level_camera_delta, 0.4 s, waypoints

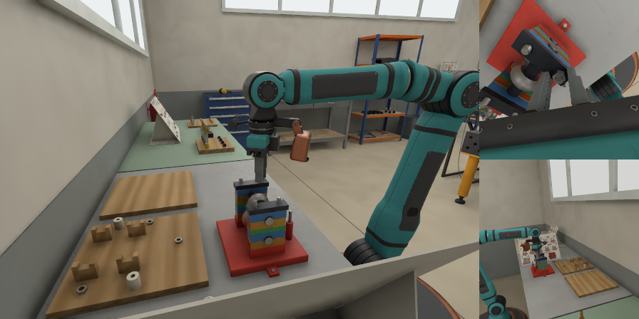R 54 267 611, 0 100 0, 33 0 95, 25. Base. Camera 1282, 0 34 94, 100 1 0

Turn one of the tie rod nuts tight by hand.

R500500499500500500475 B500500500
